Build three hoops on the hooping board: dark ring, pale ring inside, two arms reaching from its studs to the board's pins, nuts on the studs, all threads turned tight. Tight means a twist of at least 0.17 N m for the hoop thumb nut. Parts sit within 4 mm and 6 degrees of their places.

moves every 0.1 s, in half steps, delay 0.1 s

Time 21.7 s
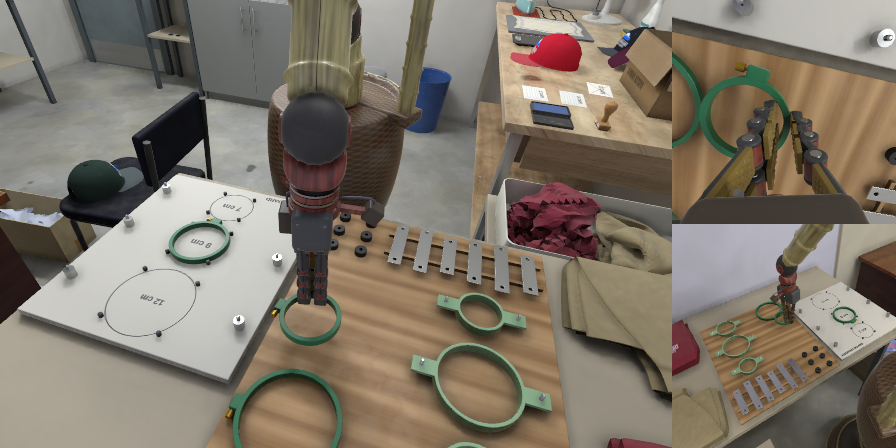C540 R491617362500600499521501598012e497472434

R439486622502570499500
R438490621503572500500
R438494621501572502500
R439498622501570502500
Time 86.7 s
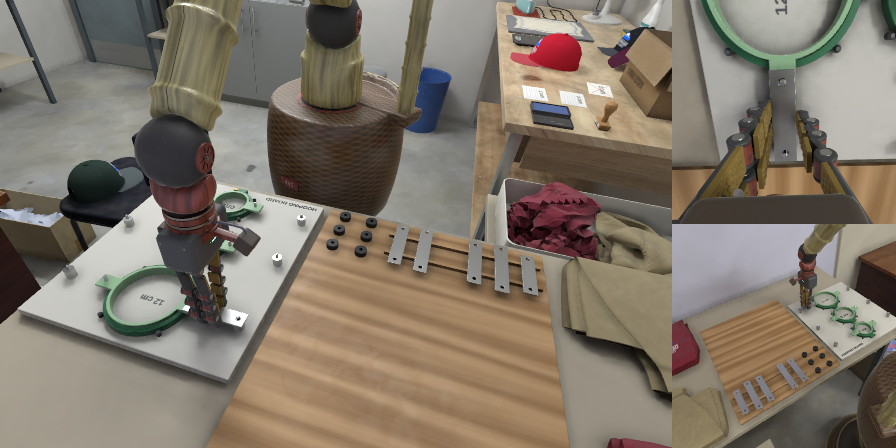C540 R455625350500600500529500596025e478484424

hold
hold
hold
R502492503
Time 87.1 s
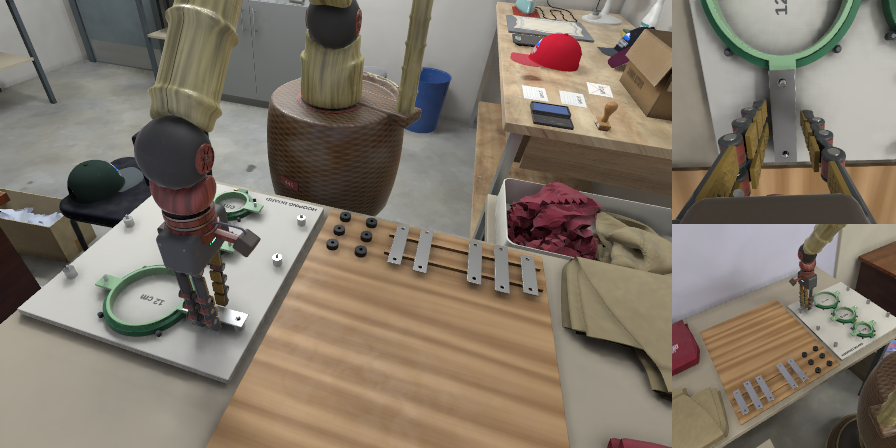C540 R455626350500600500529500596038e477484424

R502474503
R509456506498498501500
R546452511498486501500
R591464522500472500500
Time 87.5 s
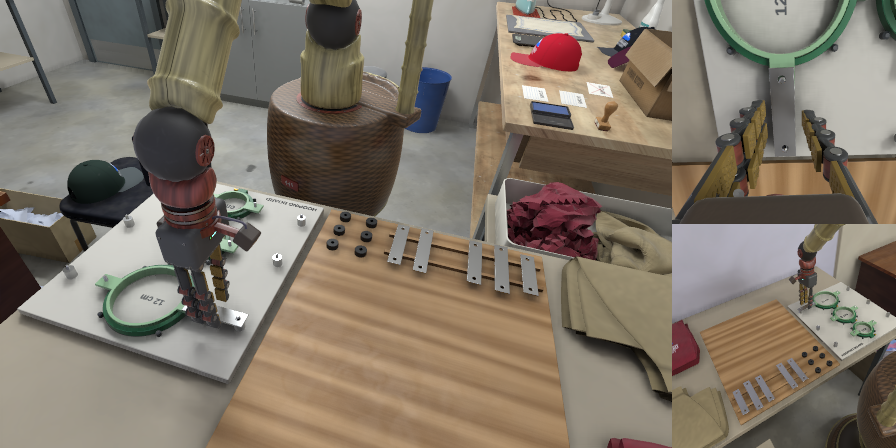C540 R457620350500600500528500596038e480479427

R623476526500462500500
R632482527500458500500
R630488528502458499500
R630490528502458499500
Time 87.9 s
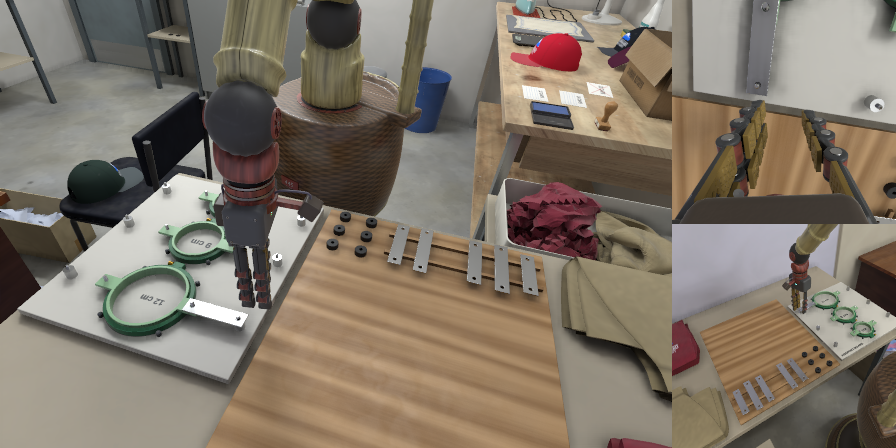C540 R481616355499600499503501600038e493473432

R630494528502460499500
R633494528500460497500
R633494528500458497500
R633494528500458497500
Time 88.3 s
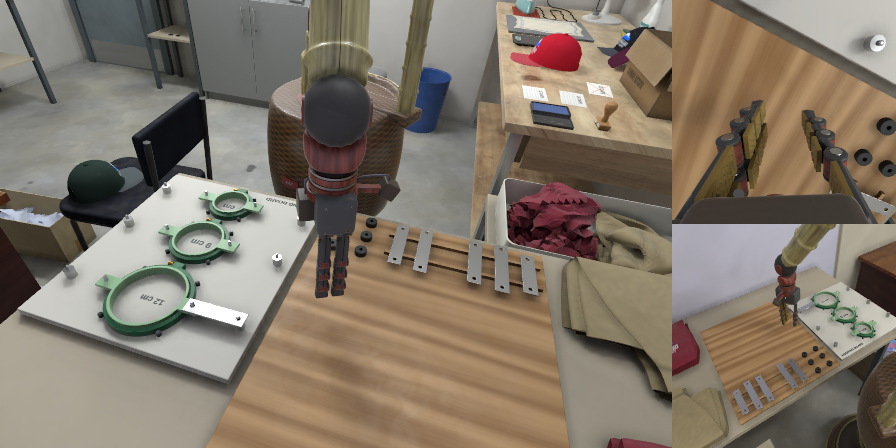C540 R507615361499600500475500597038e506470435

R631496530502458499500
R632498527500458500500
R632498527499458498500
R633498528500458497500
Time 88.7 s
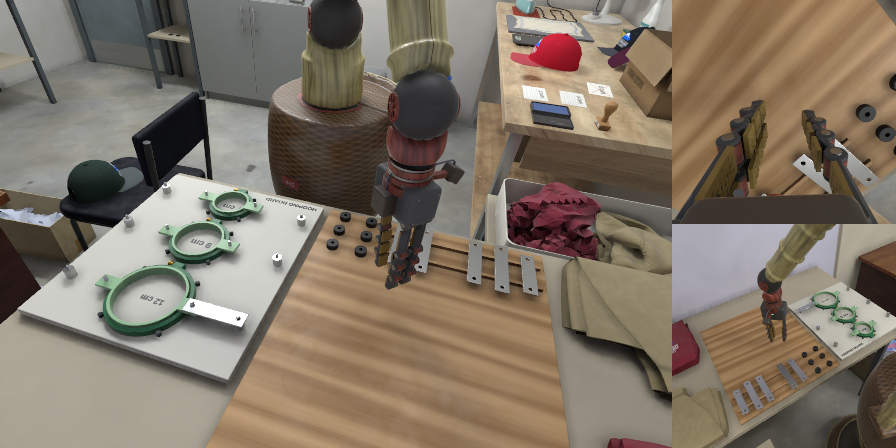C540 R537615367499600500445500583038e519470438

R633498528500460497500
R635500527500460497500
R633504528500458497500
R632504527500458497500
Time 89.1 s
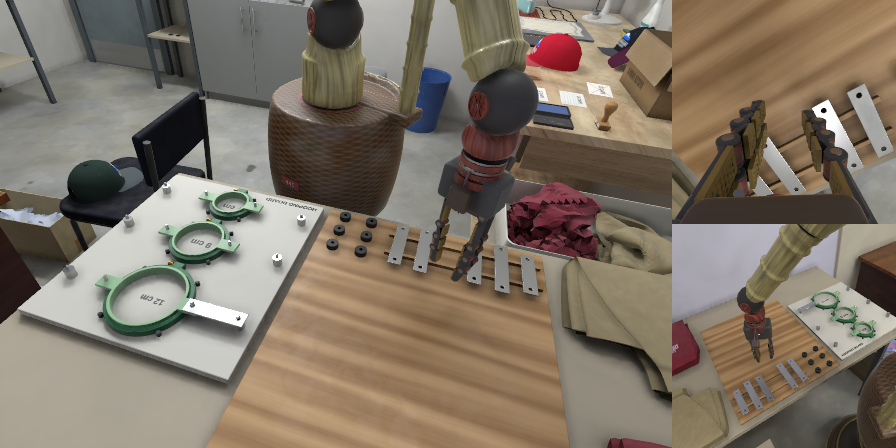C540 R563616373499600500423499564038e532472440

R632506527499458498500
R632508527499460498500
R622514527502462499500
R605518521502468499500
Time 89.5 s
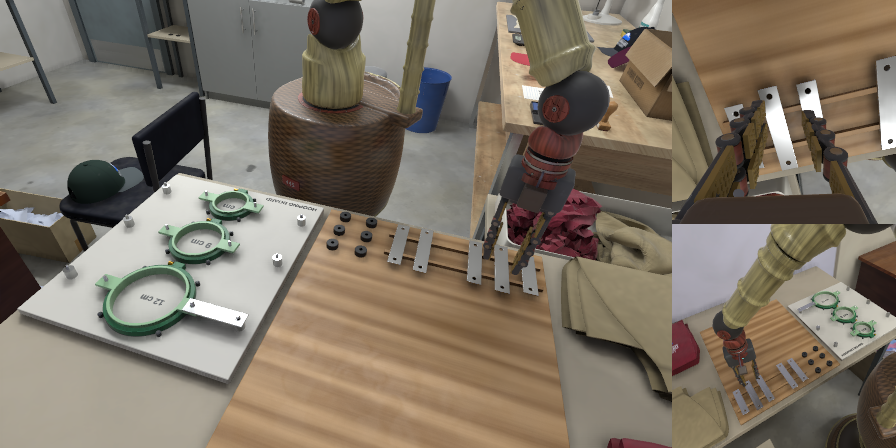C540 R586618377499600499410499543038e545477441

R568528514500478497500
R535532507
R508522504500496497500
hold
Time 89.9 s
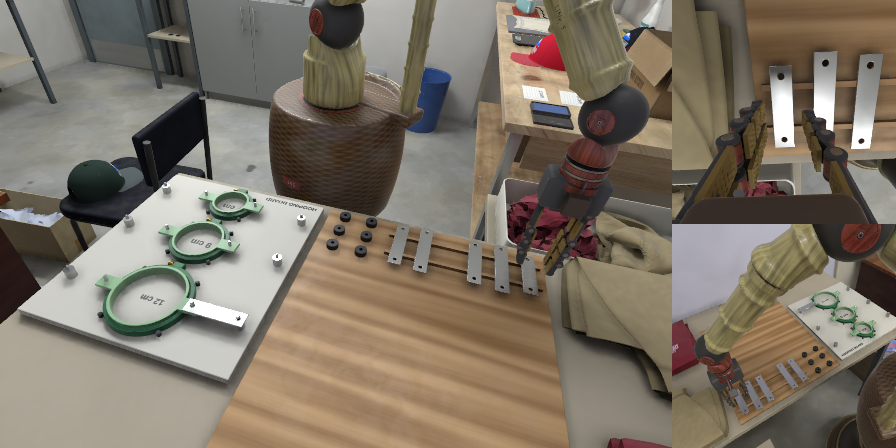C540 R598624380499600500405499531038e551482440

R500498500499500498500
hold
hold
R498504501
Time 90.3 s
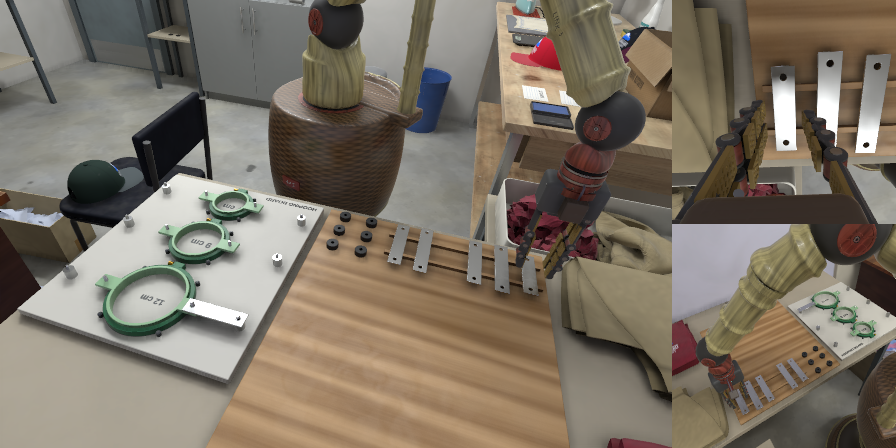C540 R598625380500600500405500531038e551482440

R497510500
R496516501
R498516501
R498514504
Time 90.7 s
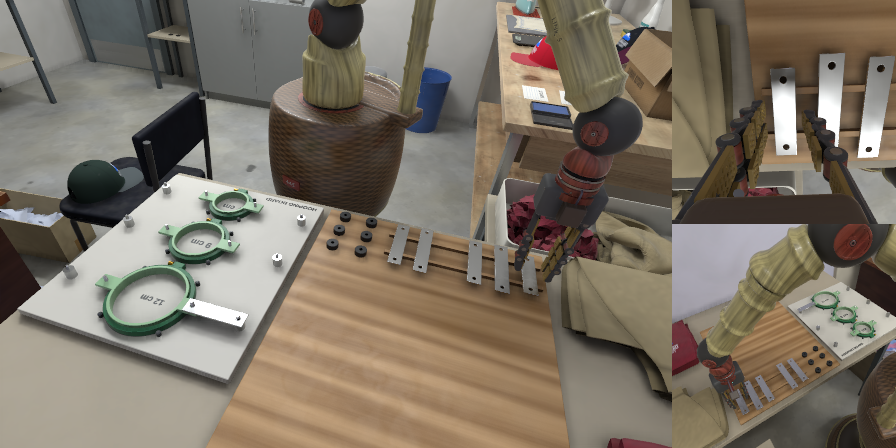C540 R598627379500600500405500531038e552484439

R500508503
R500504503
hold
hold
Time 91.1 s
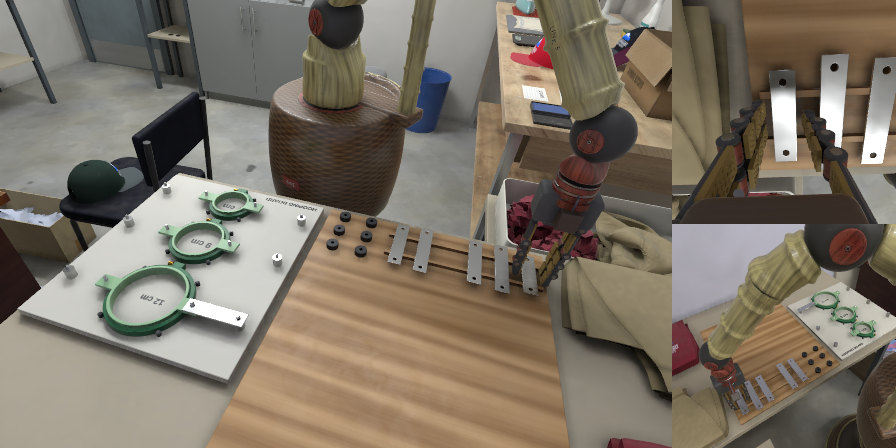C540 R598630379500600500405500531038e552485438

hold
R500496503500500500462
hold
hold
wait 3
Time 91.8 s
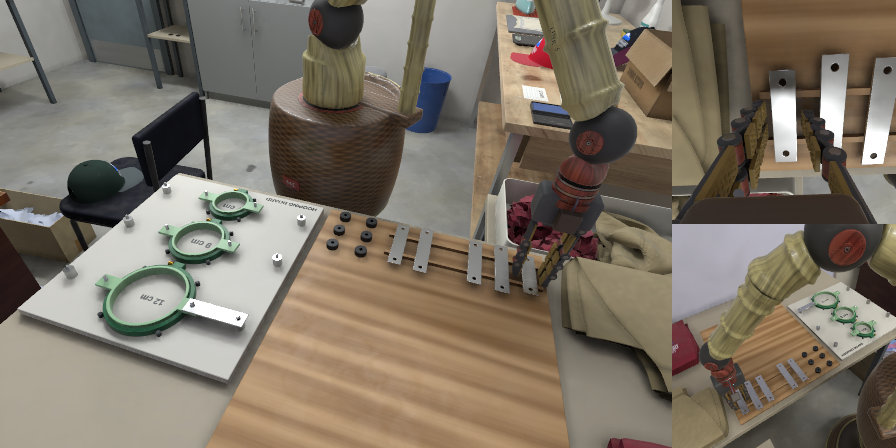C540 R598630379500600500405500531027e552485438

hold
hold
hold
hold
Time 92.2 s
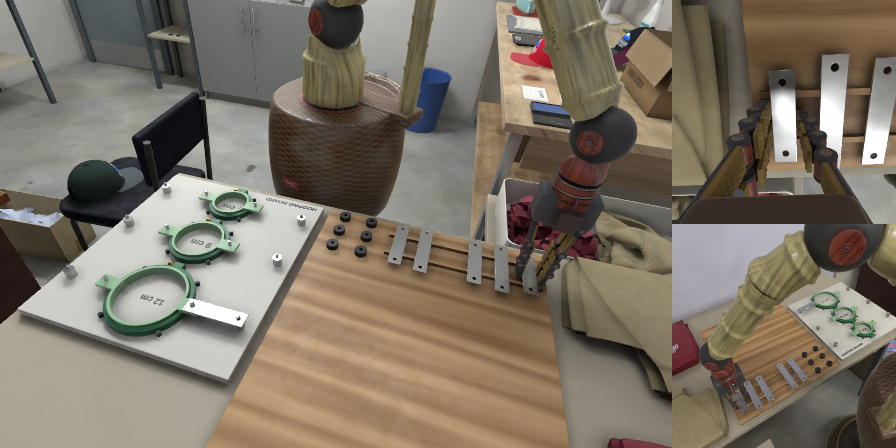C540 R598630379500600500405500531025e552485438

R500494503
R494476502
R484456502500496500500
R447444499500488500500
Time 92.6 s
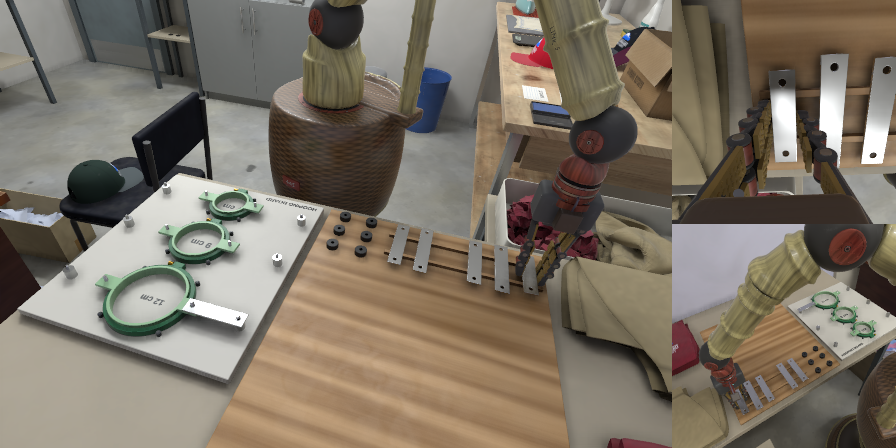C540 R597627379500600500405500531025e551482439

R407446499500480500500
R377456499500474500500
R369466498500472503500
R366476497500470503500
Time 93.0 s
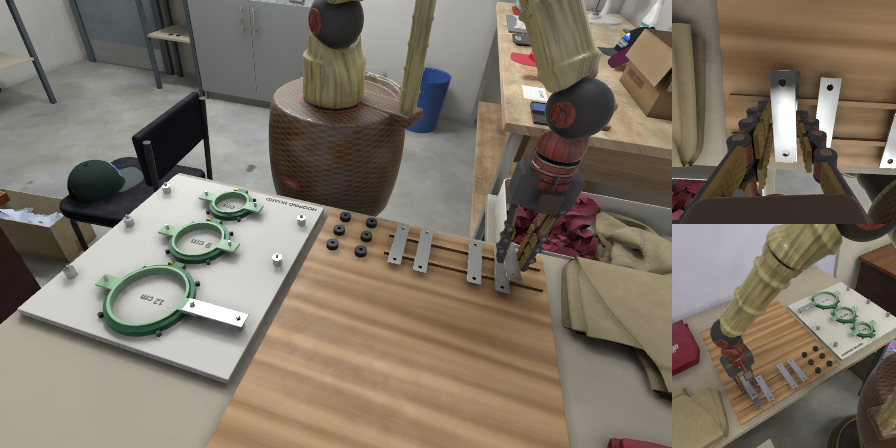C540 R575617378501600500401501514025e537473442

R366480497500470503500
R365482496500470503500
R365482496500470503500
R362484495500470503500
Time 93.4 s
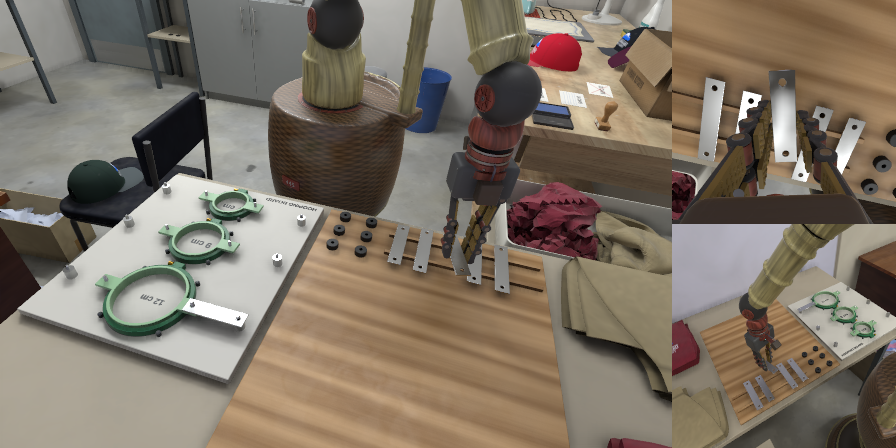C540 R552615377501600500400501496025e523467444

R362488498500470503500
R362490498500470503500
R363490497500468503500
R362490495501468504500
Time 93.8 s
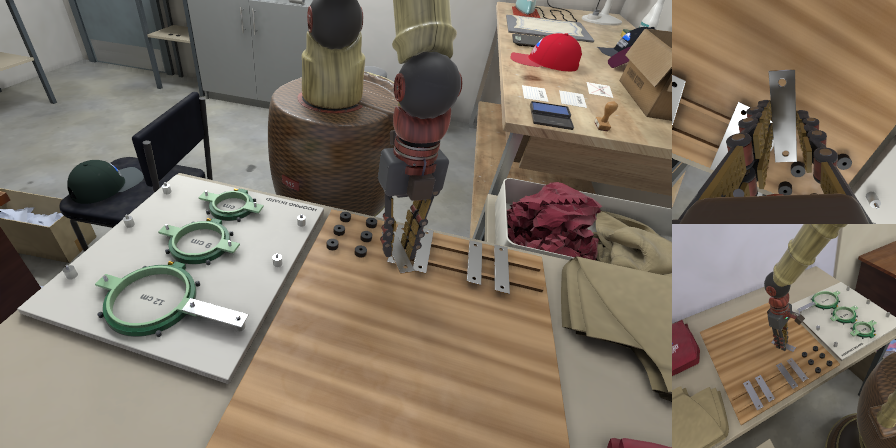C540 R521613376501600500404501473025e510464445

R362492495501470504500
R362492495500470503500
R363494497500470503500
R360494496500470503500
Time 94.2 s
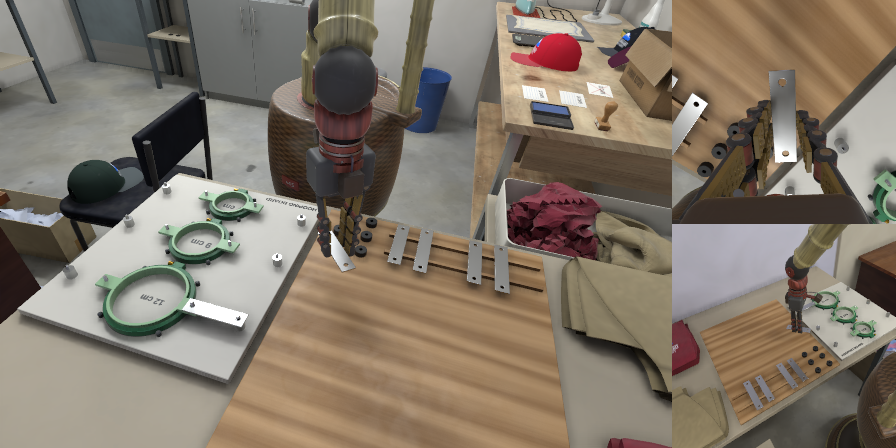C540 R494612374501600500412501453025e498464445

R360496496500470503500
R362496495500468503500
R362498495500468503500
R363498497500470503500
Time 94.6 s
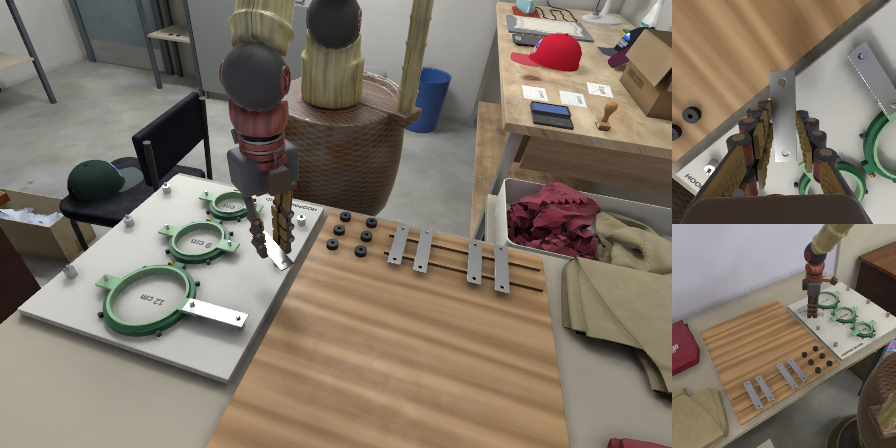C540 R470612373501600500422501437025e485466444

R360498496500470503500
R362498495500470503500
R360502496500470503500
R362504495500470503500
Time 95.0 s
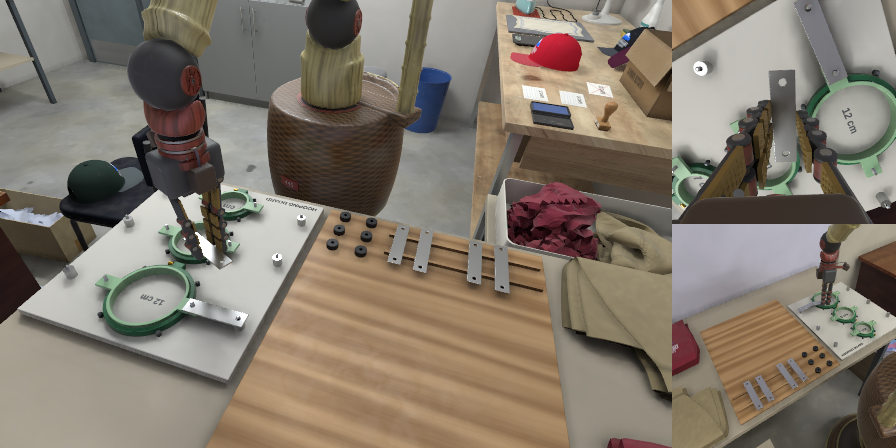C540 R439612372501600500439501421025e472471441

R362504495500468503500
R362506495500468503500
R363510497500470503500
R373514497500472503500
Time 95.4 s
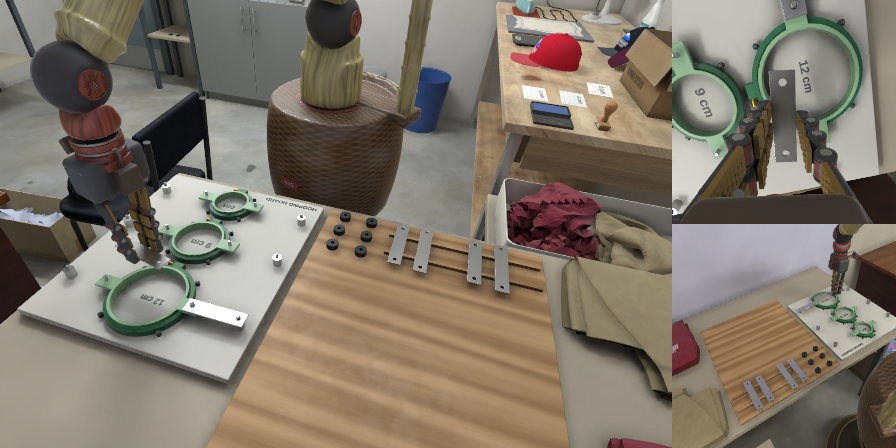C540 R416614371501600500455501411025e457479439

R389518498500476503500
R427526499498484504500
R464532499500492503500
R491524502
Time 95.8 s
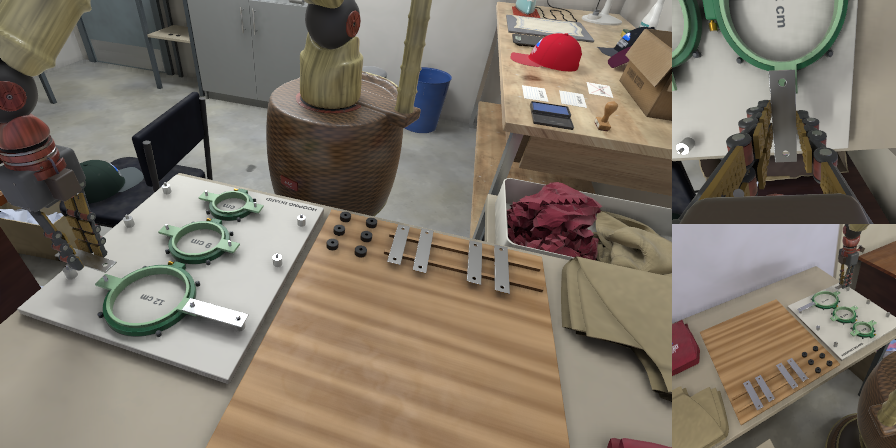C540 R396620370501600500468500405025e448486436

hold
R500498500498500501500
R501496502
hold
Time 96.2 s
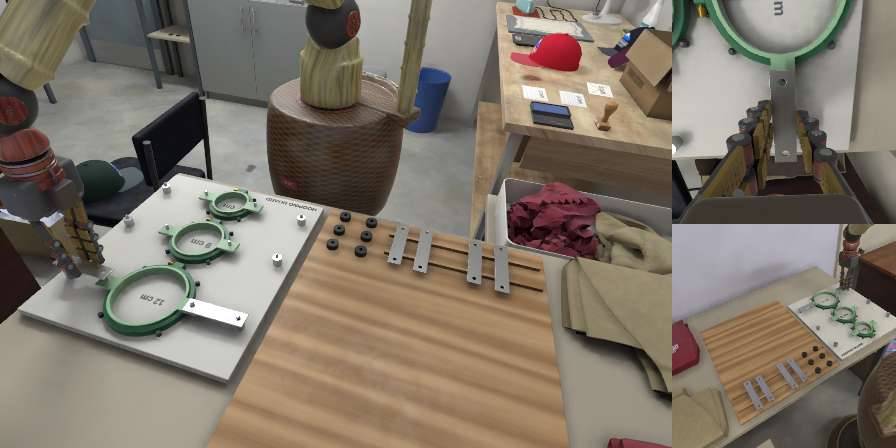C540 R396621370500600500468500405025e448487436

R501498502
R500502500
R502504499
R501506502
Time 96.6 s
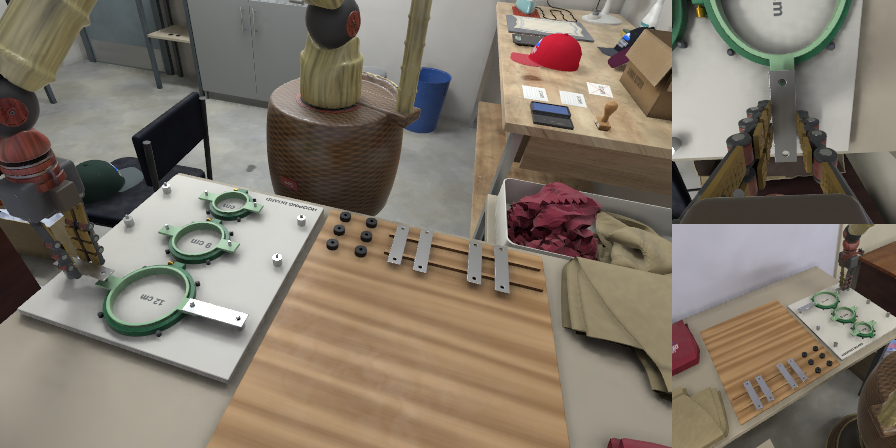C540 R396622369500600500468500405025e448488435

hold
R501502504
R500500503
R500502503
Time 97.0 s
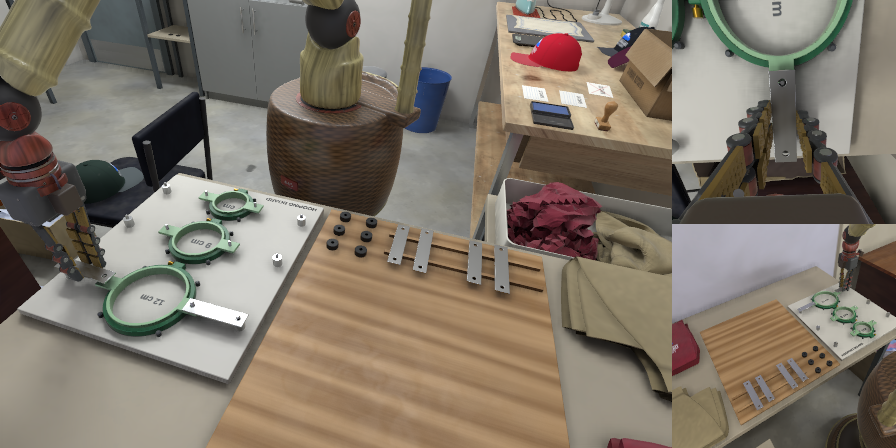C540 R396623369500600500468500405025e448489435

R500504503
R500506503
R501506502
R501504502
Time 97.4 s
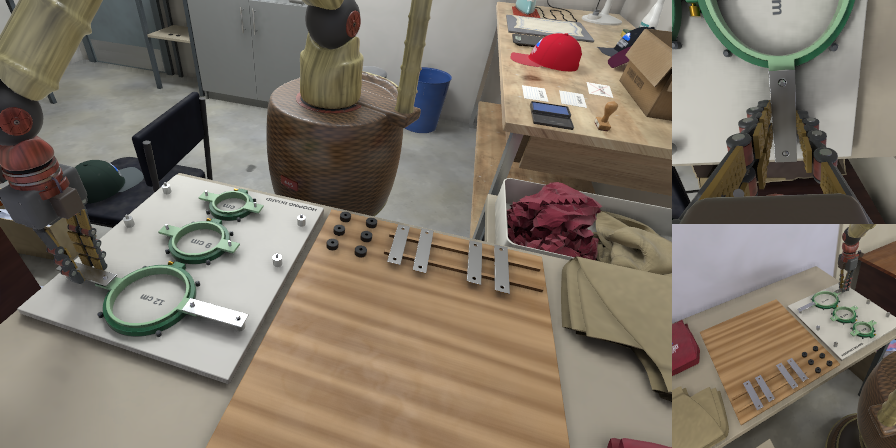C540 R396625369500600500468500405025e447490435

hold
R500498503
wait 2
R500498503500500500513
hold
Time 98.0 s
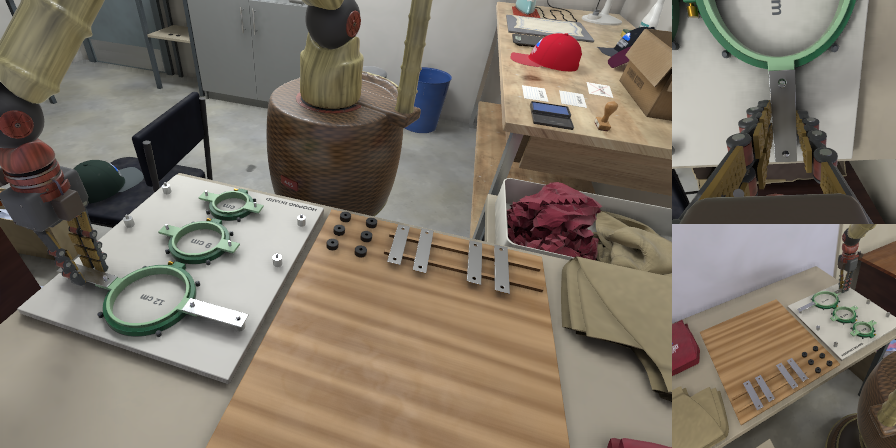C540 R396625369500600500468500405025e447490434

hold
hold
hold
hold
hold
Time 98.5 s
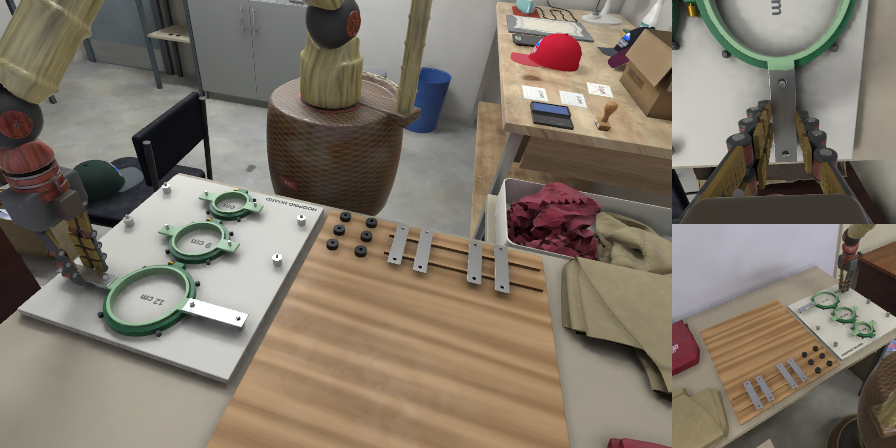C540 R396625369500600500468500405029e447490434

hold
hold
hold
R501486504
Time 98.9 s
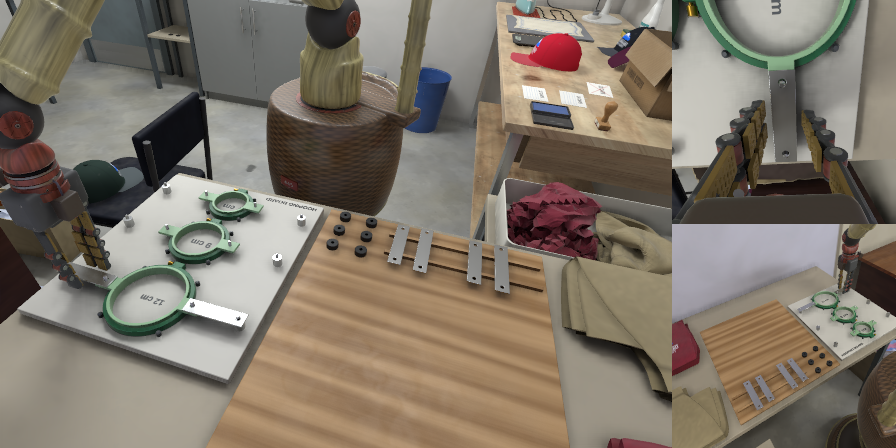C540 R396625369500600500468500405038e447490434

R504466505
R525454514498496501500
R561458529500488500500
R595468544500482500500
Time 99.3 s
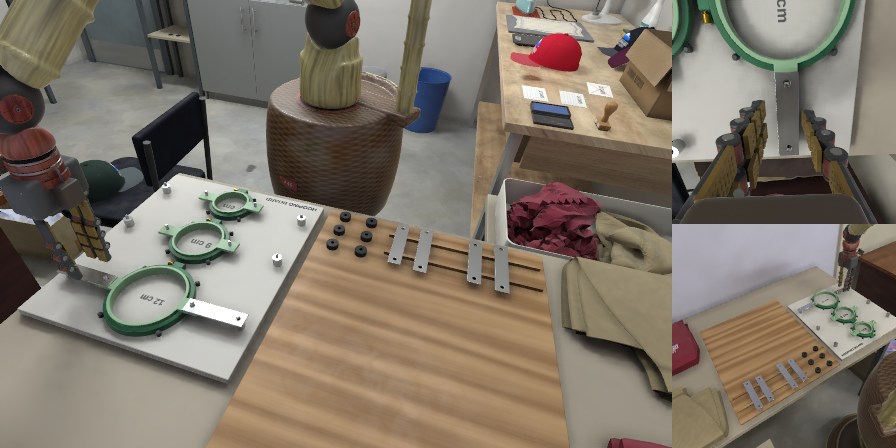C540 R401619372500600500472500404038e452483438

R612476551500480500500
R618484552500480500500
R618488552502480499500
R616490553500480497500
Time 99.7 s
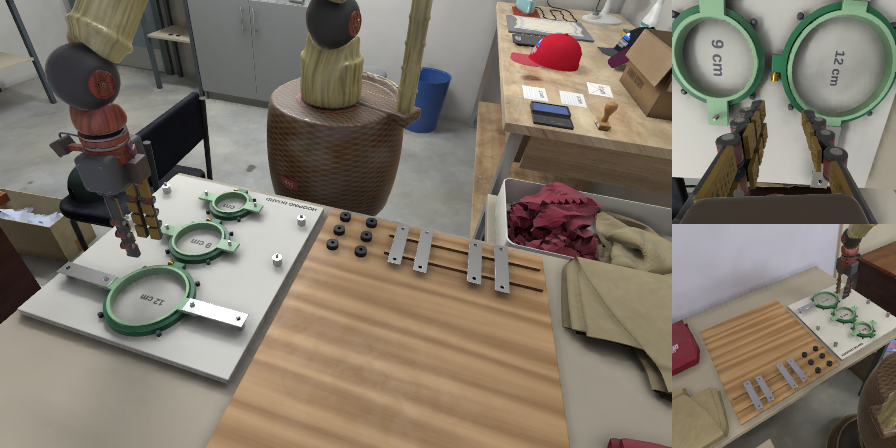C540 R424616382499600499485499401038e465472445

R618494555500478497500
R618494555500478497500
R618494555502480499500
R618496555502480499500
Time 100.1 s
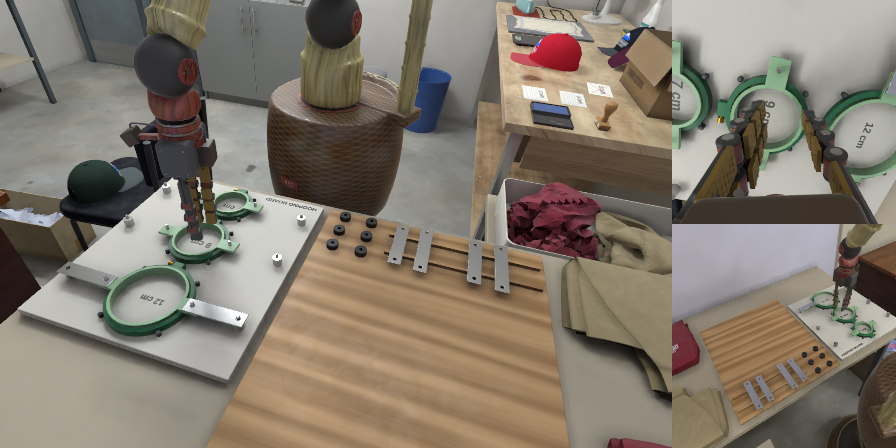C540 R451615394499600499501499400038e477464453

R619498554502478499500
R618500552500478497500
R618500552500480497500
R619502554500480497500
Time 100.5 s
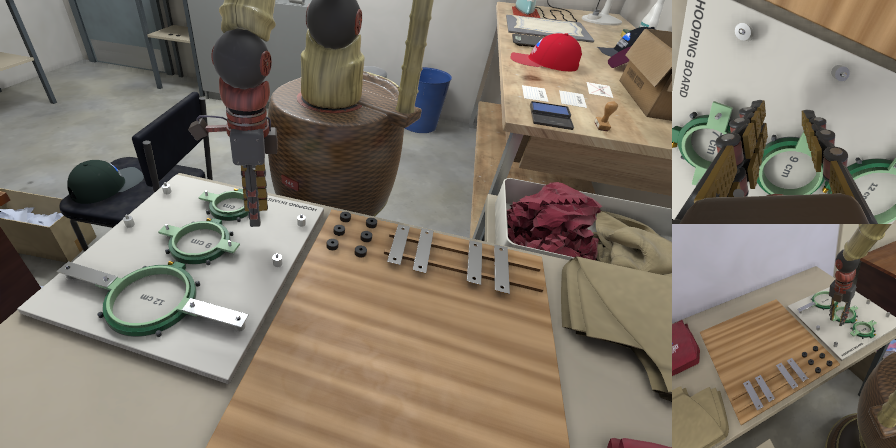C540 R471615403499600499514499401038e489459460

R619504554500478497500
R619506554500478497500
R618508552500480497500
R612512551500482497500
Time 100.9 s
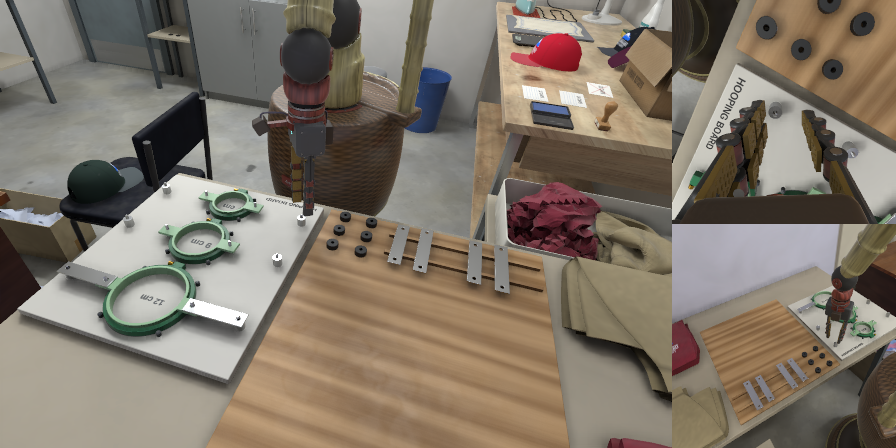C540 R498617415499600499530500405038e499456466

R602518547502482496500
R576526536502486496500
R543534518
R516528505500498497500
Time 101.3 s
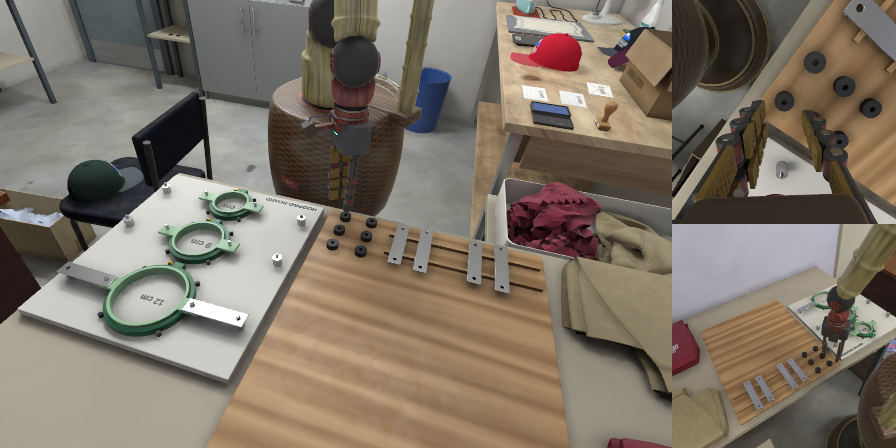C540 R510622421499600500537500407038e506458466

R504514502
hold
hold
R500506503
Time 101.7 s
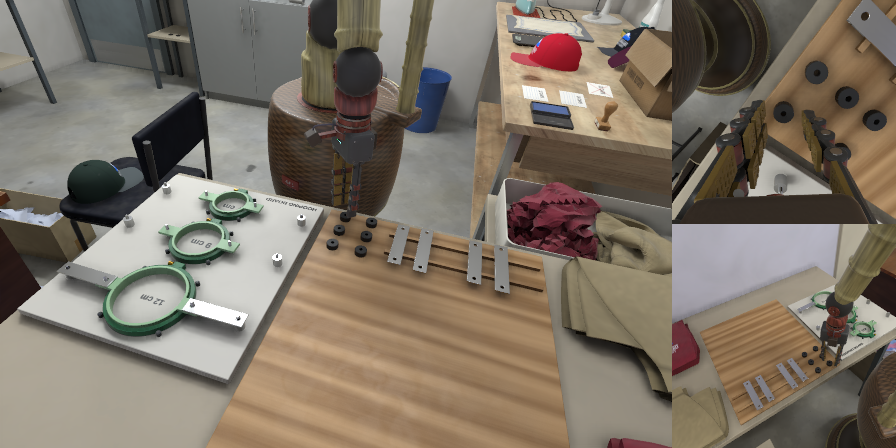C540 R511624421500600500537500407038e506459464

R498516501
R498522501
R500520500
R500516503
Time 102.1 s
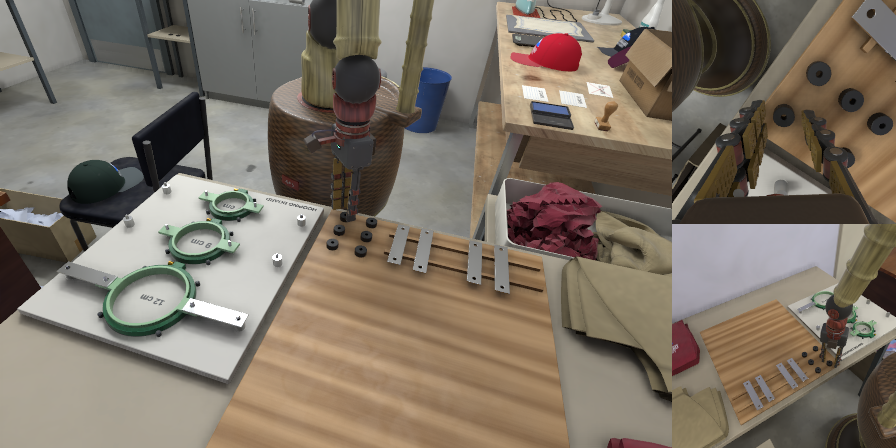C540 R511628421500600500537500407038e506462460

R501512504
R501506504
R500502503
hold
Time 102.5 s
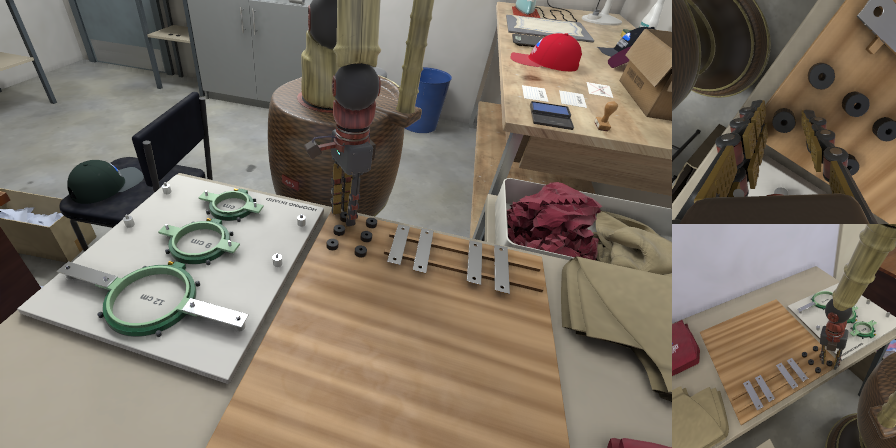C540 R511630421500600500537500407038e507463458

hold
hold
R501498502500500500479
hold
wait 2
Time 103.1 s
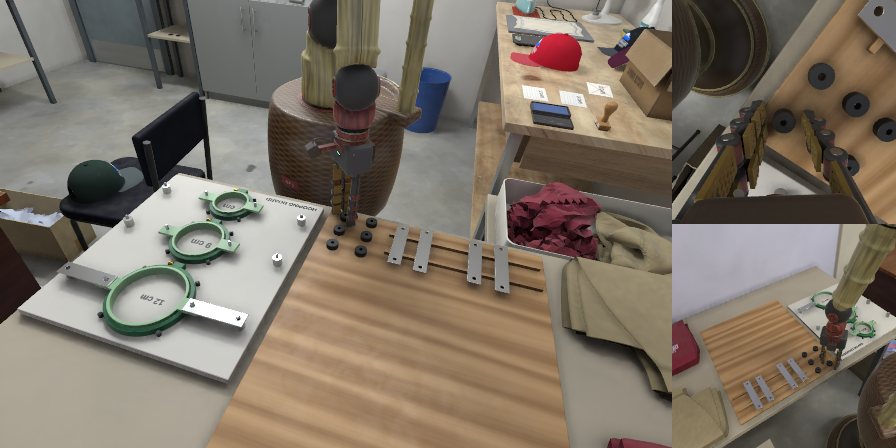C540 R511631421500600500537500407033e507463457

hold
hold
hold
R500496503
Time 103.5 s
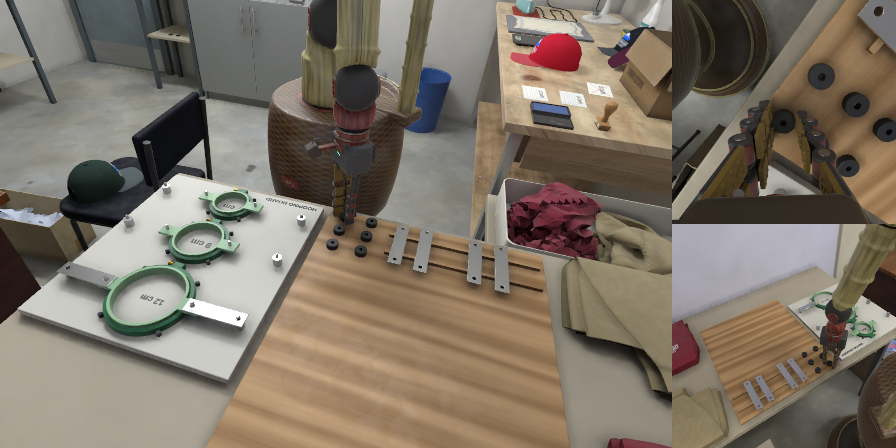C540 R511631421500600500537500407023e507463457

R498486501500500500494
R497466502
R484446489498496501500
R465432469498490501500
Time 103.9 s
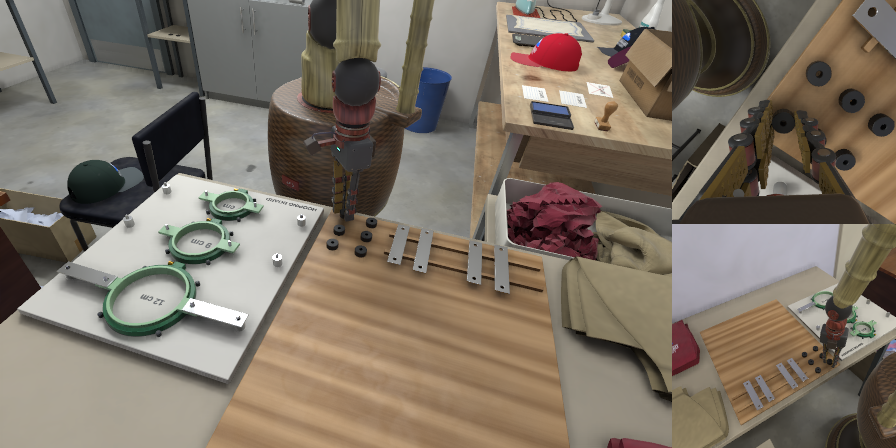C540 R509624420500600499539500408023e506460462

R443434443500486500500
R424444424500482500500
R415460416501480502500
R412470411500478503500
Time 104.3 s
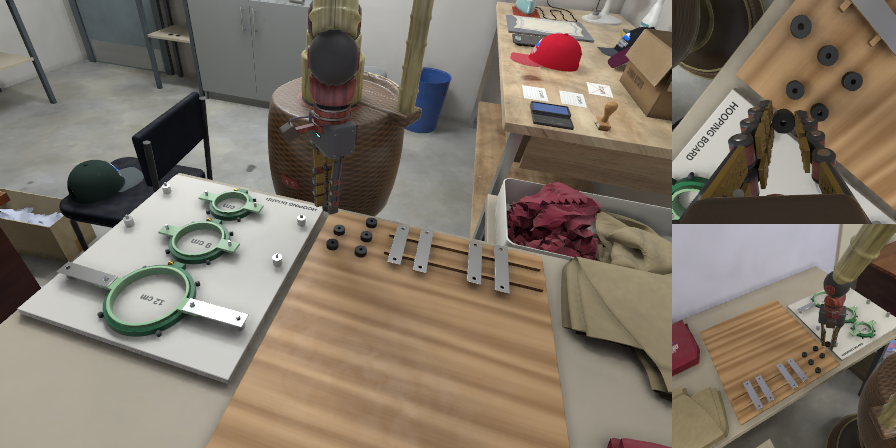C540 R497614406501600500549499413023e499457463

R411476414500478503500
R410480412498478501500
R410486412498478501500
R409490411500478503500
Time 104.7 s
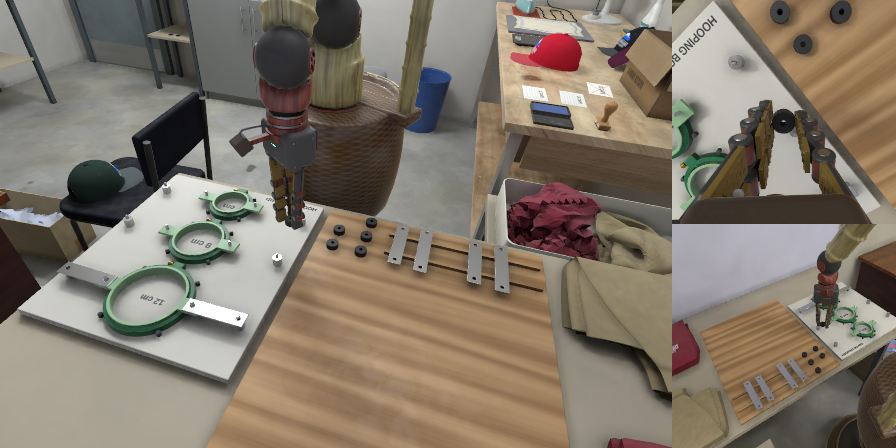C540 R477611386501600501563500422023e492460454

R410494412500478503500
R410498412497478502500
R410504412497478502500
R410508412498478501500
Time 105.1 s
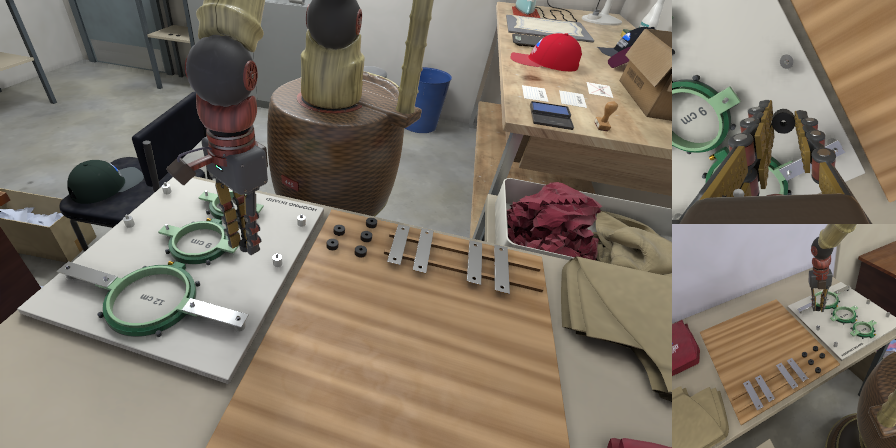C540 R462611370501600500573500431023e483468442

R417514417498480501500
R426524428498482501500
R446532448497486502500
R471538474
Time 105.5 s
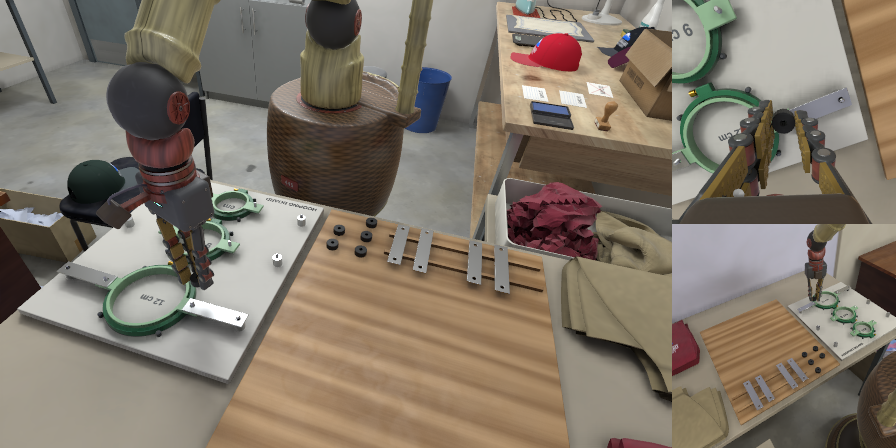C540 R447616355501600501581500441023e475479431

R492530493
Re492512479
R502500503
hold
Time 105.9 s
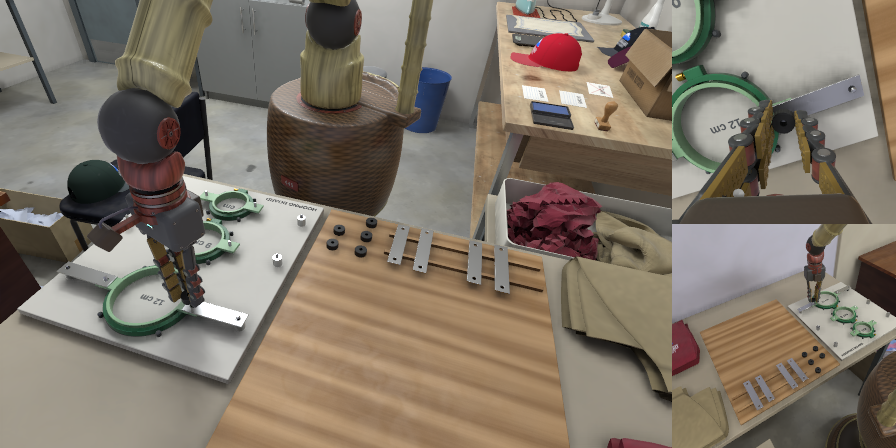C540 R446620353500600499581500442023e474481428

hold
hold
R500502503
R501504502
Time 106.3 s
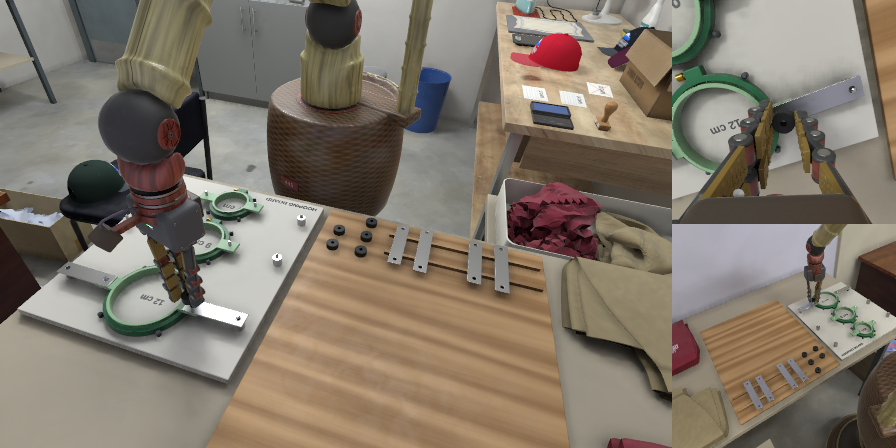C540 R446621353500600500581500442023e473481428

R501506502
R500504500
R500502503
R500500503500500500500
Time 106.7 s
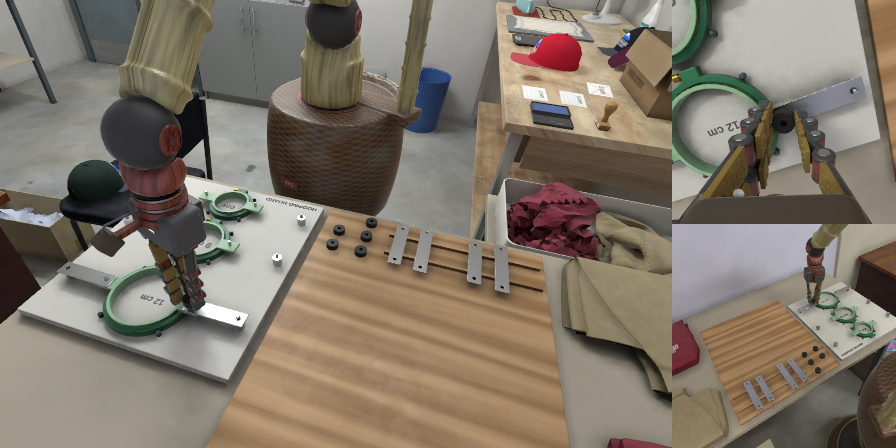C540 R446622353500600500581500442023e473482427

hold
hold
hold
R500498503
R501498504
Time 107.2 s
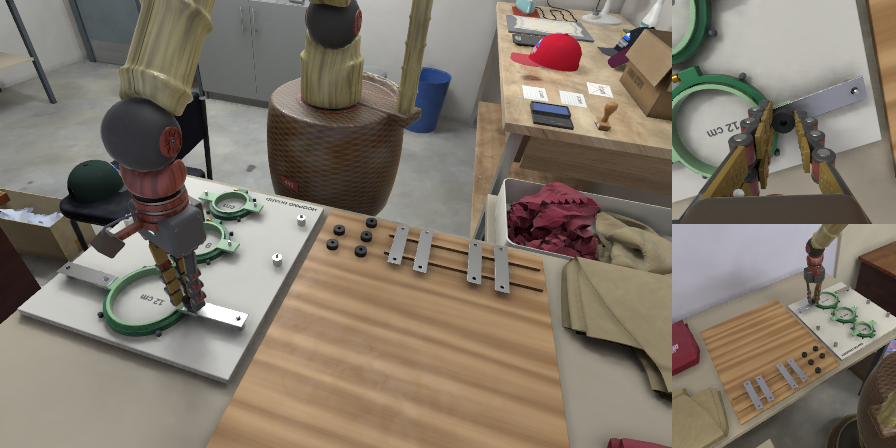C540 R446622353500600500581500442023e473482427

R501500504
hold
R500500503
R500498503500508500500
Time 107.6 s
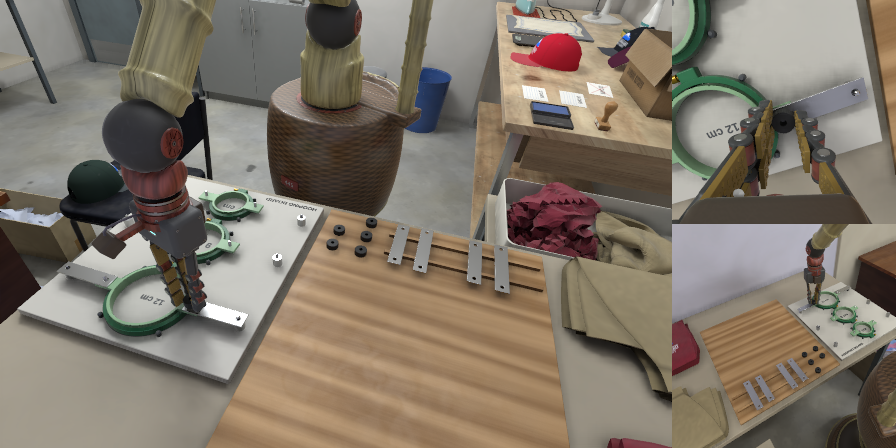C540 R446623353500600500581500441023e473482427

R500498503500550500500
R500496503500596500500
R500496503500622500500
R500496503500628500500
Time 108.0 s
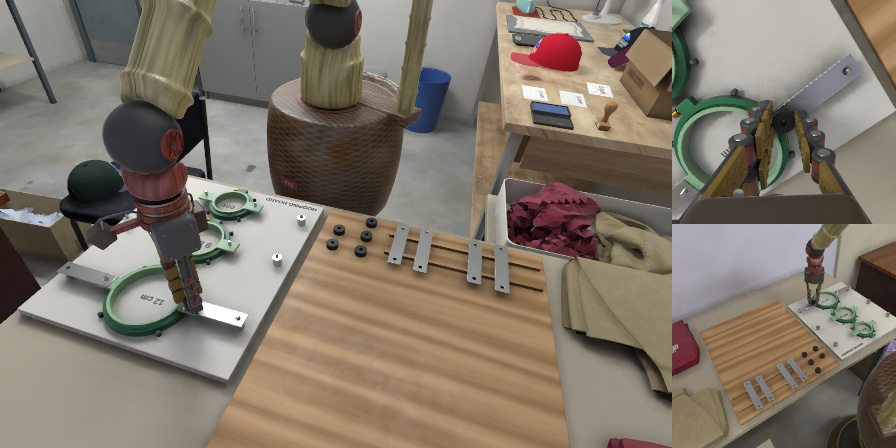C540 R446623353500600500540500408023e473483427

R498496504500630500500
R498496504500630500500
R498496504500628500500
R498496504500628500500
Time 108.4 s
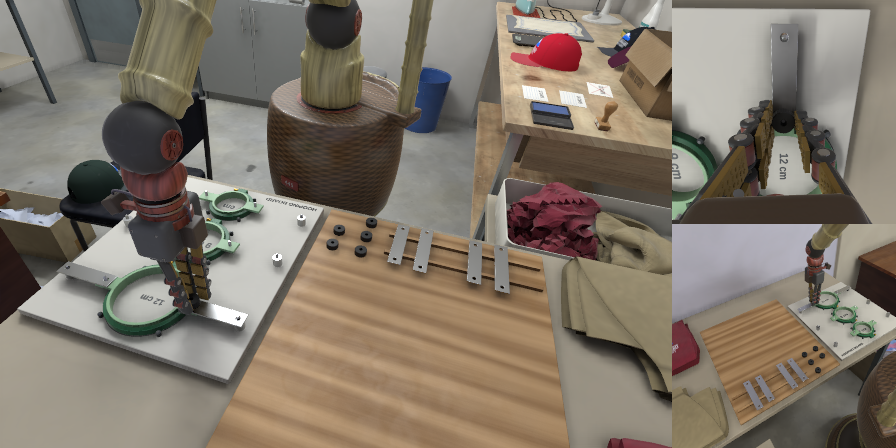C540 R446623353500600500453500411023e473483427

R498496504500630500500
R498496504500630500500
R500496503500630500500
R500496503498630501500
